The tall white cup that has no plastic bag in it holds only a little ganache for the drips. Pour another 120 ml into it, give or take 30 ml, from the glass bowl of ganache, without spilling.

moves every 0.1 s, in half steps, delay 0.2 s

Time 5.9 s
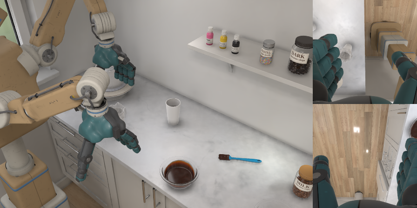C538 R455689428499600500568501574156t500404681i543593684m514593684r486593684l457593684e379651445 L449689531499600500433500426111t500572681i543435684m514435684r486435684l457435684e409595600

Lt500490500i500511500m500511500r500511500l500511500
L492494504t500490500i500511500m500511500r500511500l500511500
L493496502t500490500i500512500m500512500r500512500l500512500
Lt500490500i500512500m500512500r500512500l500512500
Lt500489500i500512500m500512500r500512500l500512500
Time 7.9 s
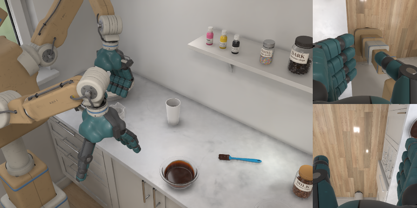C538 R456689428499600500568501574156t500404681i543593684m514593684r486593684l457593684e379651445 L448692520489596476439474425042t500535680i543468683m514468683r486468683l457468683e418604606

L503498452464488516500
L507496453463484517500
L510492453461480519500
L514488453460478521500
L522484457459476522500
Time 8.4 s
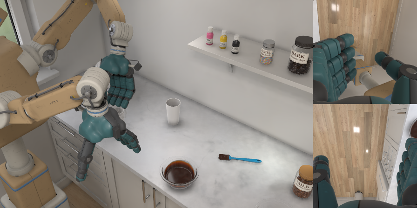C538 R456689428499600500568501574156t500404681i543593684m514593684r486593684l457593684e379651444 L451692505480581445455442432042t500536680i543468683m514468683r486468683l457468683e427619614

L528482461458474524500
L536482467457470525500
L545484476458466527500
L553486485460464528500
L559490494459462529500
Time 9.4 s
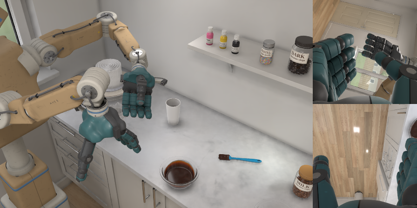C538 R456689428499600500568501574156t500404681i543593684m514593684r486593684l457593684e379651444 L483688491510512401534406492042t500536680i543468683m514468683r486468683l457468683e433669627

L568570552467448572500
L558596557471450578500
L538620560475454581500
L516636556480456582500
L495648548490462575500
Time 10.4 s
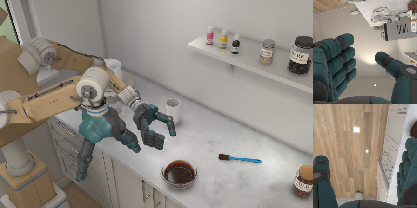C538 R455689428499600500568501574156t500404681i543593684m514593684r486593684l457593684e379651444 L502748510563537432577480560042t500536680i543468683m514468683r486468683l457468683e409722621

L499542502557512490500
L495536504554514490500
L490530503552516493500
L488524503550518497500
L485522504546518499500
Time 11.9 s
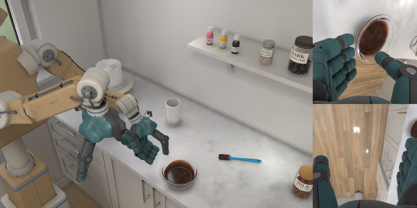C538 R456689428499600500568501574156t500404681i543593684m514593684r486593684l457593684e379651445 L493769513547586478581449472042t500536680i543468683m514468683r486468683l457468683e415739591

L492496501508504503500
L494496501
hold
hold
hold
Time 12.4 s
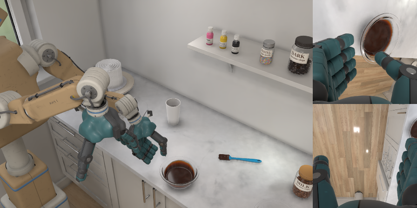C538 R456689428499600500568501574156t500404681i543593684m514593684r486593684l457593684e379651445 L492770513544588481581452467042t500536680i543468683m514468683r486468683l457468683e416739588

hold
L497496498
hold
hold
L497496500
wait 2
L501506498
L505518496
L513536489
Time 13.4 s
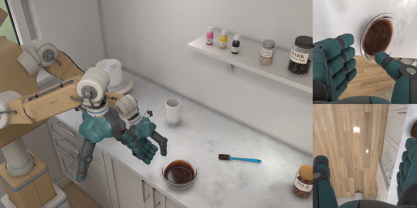C538 R456689428499600500568501574156t500404681i543593684m514593684r486593684l457593684e379651445 L492770513544588481581452467042t500536680i543468683m514468683r486468683l457468683e416740588

L521552485
L523558485
L522556487t500497500i500503500m500503500r500503500l500503500
L517550490t500492500i500508500m500508500r500508500l500508500
L512540494t500488500i500512500m500512500r500512500l500512500
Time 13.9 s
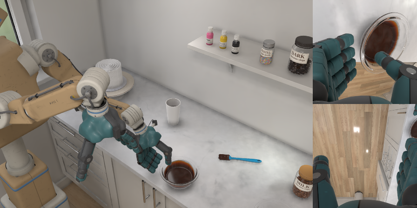C538 R456689428499600500568501574156t500404681i543593684m514593684r486593684l457593684e379651445 L498784509544588481581452467042t500535680i543468683m514468683r486468683l457468683e413743581

L508526496t500488500i500511500m500511500r500511500l500511500
L504512498t500493498i500502499m500502499r500502499l500502499
L500502500t500499500i500501500m500501500r500501500l500501500
L497498500t500499500i500501500m500501500r500501500l500501500
Lt500490497i500506499m500506499r500506499l500506499
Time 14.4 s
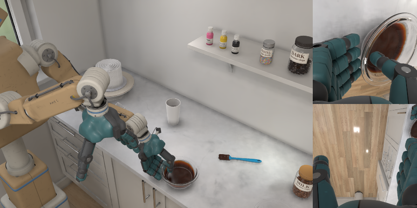C538 R456689428499600500568501574156t500404681i543593684m514593684r486593684l457593684e379651445 L501792508544588481581452467020t500524680i543478683m514478683r486478683l457478683e412744578

Lt500499500i500501500m500501500r500501500l500501500
Lt500498500i500501500m500501500r500501500l500501500
Lt500502502i500501501m500501501r500501501l500501501
Lt500498502i500504501m500504501r500504501l500504501
Lt500497501
Lt500495500i500505500m500505500r500505500l500505500
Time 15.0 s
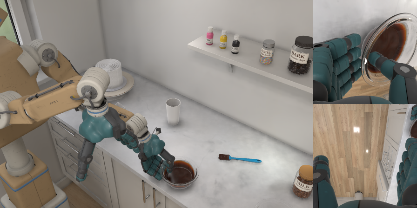C538 R456689428499600500568501574156t500404681i543593684m514593684r486593684l457593684e379651445 L501792508544588481581452467013t500521680i543483684m514483684r486483684l457483684e412744578

Lt500495500i500506500m500506500r500506500l500506500
Lt500495500i500506500m500506500r500506500l500506500
Lt500495500i500506500m500501500r500500499l500506500
L498494499t500498500
L498490499498502496500t500490495i500506497m500506497r500506497l500506497
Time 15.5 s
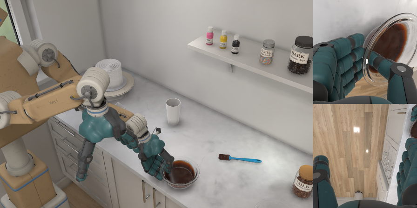C538 R456689428499600500568501574156t500404681i543593684m514593684r486593684l457593684e379651445 L501792508544588481581452467001t500516681i543489684m514489684r486489684l457489684e412744578

L497486500497502490500t500481490i500510495m500510495r500510495l500510495
L496478502495500486500t500474485i500513494m500513494r500513494l500513494
L495470504493500480500t500475486
L497462508490500476500
L496460512489500475500t500474486
L497450518491498479500
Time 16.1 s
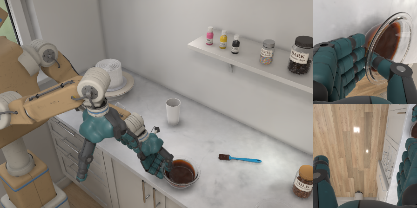C538 R456689428499600500568501574156t500404681i543593684m514593684r486593684l457593684e379651444 L501789509553582478575442468000t500516680i543490683m514490683r486490683l457490683e406746583

L500450524495498486500
L502456521496498492500
L501472516498498496500
L500482507
hold
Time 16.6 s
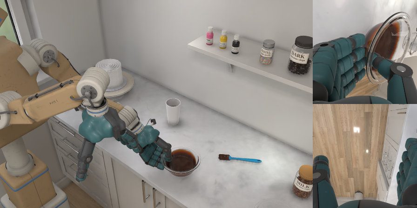C538 R456689428499600500568501574156t500404681i543593684m514593684r486593684l457593684e379651444 L502779513562574475569433472000t500516680i543490683m514490683r486490683l457490683e405744591

hold
L496492499499498494500
hold
hold
L497486508498498496500
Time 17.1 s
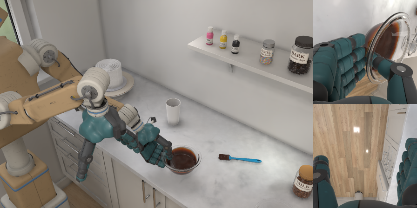C538 R456689428499600500568501574156t500404681i543593684m514593684r486593684l457593684e379651444 L502778514563574475569433473000t500516680i543490683m514490683r486490683l457490683e406743592

L497476518498496496500
L501462533498488496500
L503452547500480497500
L508448558501472498500
L508452560501468498500
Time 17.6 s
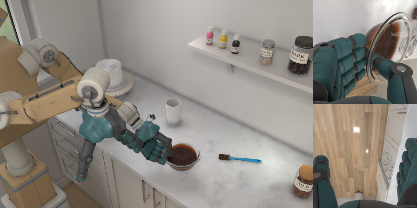C538 R456689428499600500568501574156t500404681i543593684m514593684r486593684l457593684e379651444 L503773519565573479570432478000t500516680i543490683m514490683r486490683l457490683e408740597

L510458561500466497500
L509464559498464496500
L512468555496464492500
L512472551494466491500
L512476551494466491500
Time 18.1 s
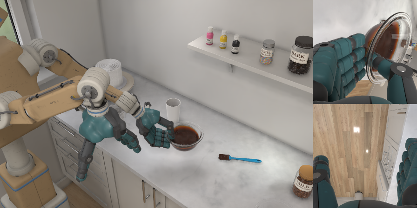C538 R456689428499600500568501574156t500404681i543593684m514593684r486593684l457593684e379651444 L506764536567574499574433500000t500516680i543490683m514490683r486490683l457490683e415733603

L512480548493466490500
L513480547491468489500
L513482547491468489500
L516482546491468489500
L516482546489468487500
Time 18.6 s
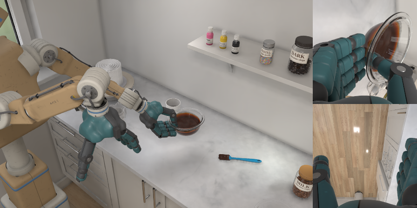C538 R456689428499600500568501574156t500404681i543593684m514593684r486593684l457593684e379651444 L511760549570570514566430527000t500516680i543490683m514490683r486490683l457490683e418729606

L516482546487470488500
L516482546488470489500
L516482546487470491500t500473485m500511495r500511495
L516480546485472489500
L513482549485472489500
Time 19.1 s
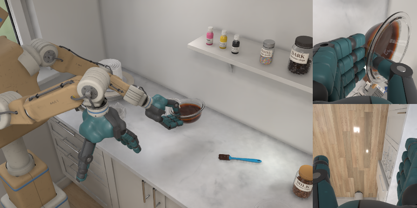C538 R456689428499600500568501574156t500404681i543593684m514593684r486593684l457593684e379651444 L516757562569568526549430553000t500515680i543490683m514490683r486490683l457490683e422722611

L511482550484474491500
L506482549484476491500
L501484546486480492500
L494488532494488495500
L491490519500494497500
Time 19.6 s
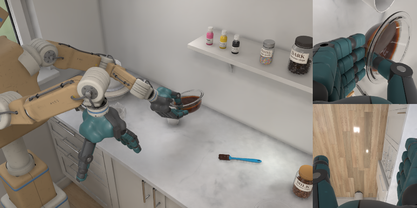C538 R456689428499600500568501574156t500404681i543593684m514593684r486593684l457593684e379652444 L520755575566568532529439574000t500515680i543490683m514490683r486490683l457491683e424710620

L492492507502498497500
L494492501
hold
hold
R484498505500500500500
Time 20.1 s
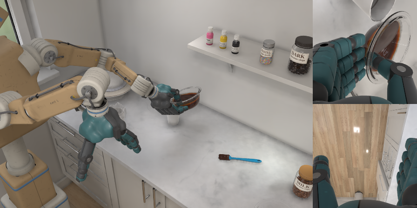C538 R456689428499600500568501574156t500404681i543593684m514593684r486593684l457593684e379651444 L520754578565569532525441577000t500515680i543490683m514490683r486490683l457491683e424708622

hold
R485500504 L495490504
L495488504
hold
hold
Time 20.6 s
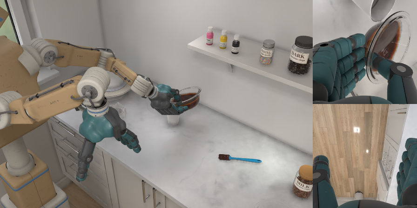C538 R456689428498600500568501574156t500404681i543593684m514593684r486593684l457593684e379651444 L520754578565569532525441576000t500515680i543490683m514490683r486490683l457491683e424708622

hold
L494492501501500496500
L494490501498500493500
L494488501493502490500
L494486501489502485500
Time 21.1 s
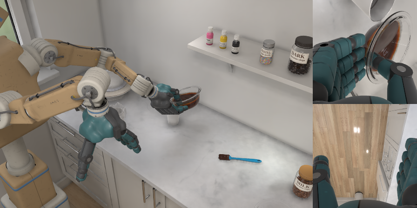C538 R456689428498600500568501574156t500404681i543593684m514593684r486593684l457593684e379651444 L520754578565569532525441577000t500515680i543490683m514490683r486490683l457491683e424707622

L492486504487502483500
L491486506487502483500
L492486504489502485500m500510496r500510496
L492486504491502486500
L493488502494502491500
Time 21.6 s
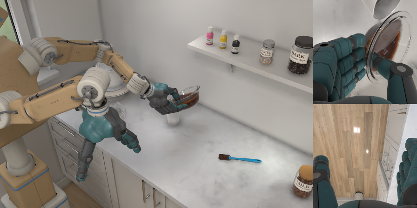C538 R456689428498600500568501574156t500404681i543593684m514593684r486593684l457593684e379651444 L519753579574564522519449584000t500515680i543490683m514490683r486490683l457491683e420698631

L493488502498502493500
hold
L495490504501500496500
hold
L493490502501502498500
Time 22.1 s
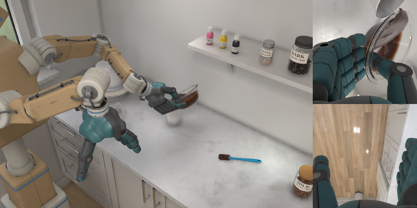C538 R456689428498600500568501574156t500404681i543593684m514593684r486593684l457593684e379651444 L519752579578561517517453587000t500515680i543490683m514490683r486490683l457491683e419694633

L494490501501502498500
hold
L494492501501500496500
hold
hold
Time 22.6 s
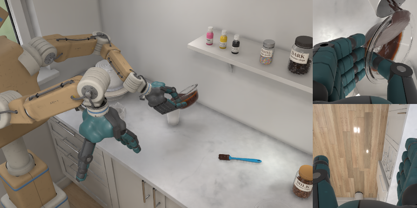C538 R456689428498600500568501574156t500404681i543593684m514593684r486593684l457593684e379651444 L519752579578561516518454587000t500515680i543490683m514490683r486490683l457491683e419692634

L496490502
L495490504
L495490504502500497500
hold
L494490501500502497500
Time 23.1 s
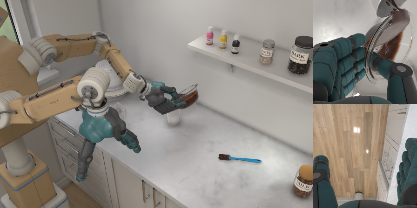C538 R456689428498600500568501574156t500404681i543593684m514593684r486593684l457593684e379651444 L518752579578560515518455587000t500515680i543490683m514490683r486490683l457491683e418691634

hold
hold
hold
L494490501502500497500
hold
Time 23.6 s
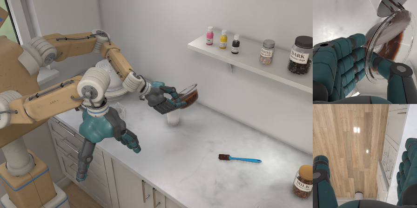C538 R456689428498600500568501574156t500404681i543593684m514593684r486593684l457593684e379651444 L518752579579560514518456588000t500515680i543490683m514490683r486490683l457491683e419690635

L493490502500502497500
hold
hold
hold
hold
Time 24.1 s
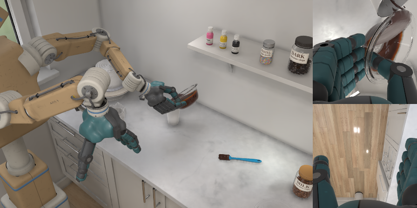C538 R456689428498600500568501574156t500404681i543593684m514593684r486593684l457593684e379651444 L518752579579560512519457588000t500515680i543491683m514490683r486490683l457491683e418688636

hold
hold
hold
hold
hold
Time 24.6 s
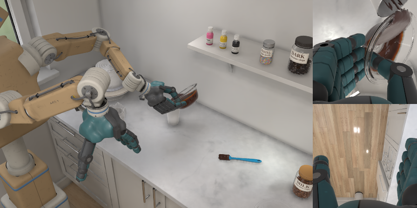C538 R456689428498600500568501574156t500404681i543593684m514593684r486593684l457593684e379651444 L518752579579560512519457588000t500515680i543490683m514490683r486490683l457491683e419688636

hold
hold
hold
hold
hold
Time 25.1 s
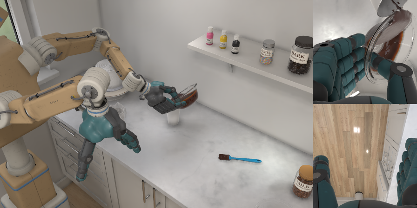C538 R456689428498600500568501574156t500404681i543593684m514593684r486593684l457593684e379651444 L518752579579560512519457588000t500515680i543491683m514490683r486490683l457491683e418688636

hold
L495490504501500496500
L495490504498502493500
L494490505496502495500
L494490505498502496500
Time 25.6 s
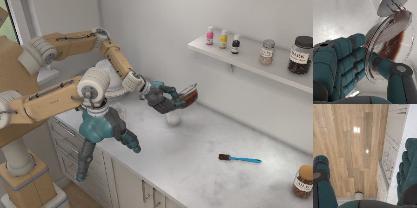C538 R456689428498600500568501574156t500404681i543593684m514593684r486593684l457593684e379651444 L518752579580559512518458589000t500515680i543491683m514490683r486490683l457491683e418686636

hold
L496490502501502498500
L495490504501502498500
hold
L493490502500500497500
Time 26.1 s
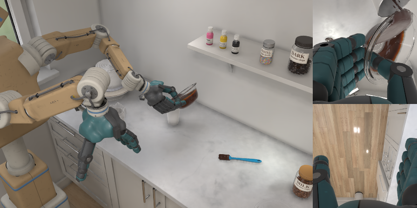C538 R456689428498600500568501574156t500404681i543593684m514593684r486593684l457593684e379651444 L518751580581558508520460590000t500515680i543491683m514490683r486490683l457491683e418682637

hold
hold
L493490502502502497500
L493490502501502496500
hold
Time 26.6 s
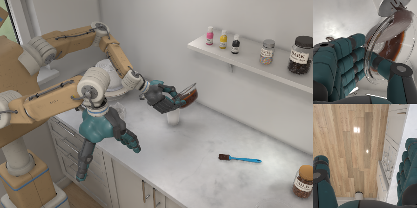C538 R456689428498600500568501574156t500404681i543593684m514593684r486593684l457593684e379651444 L518751580581558507520462590000t500515680i543491683m514490683r486491683l457491683e418680638

hold
L495490504502500497500
hold
hold
L494490501501500496500
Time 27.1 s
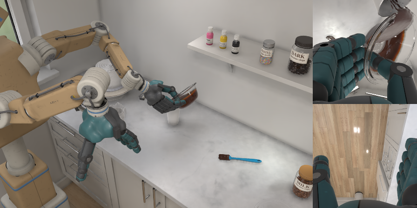C538 R456689428498600500568501574156t500404681i543593684m514593684r486593684l457593684e379651444 L518751580582557506520462590000t500515679i543491683m514490683r486491683l457491683e418680638

hold
L493490502
hold
L493490502501500496500
hold
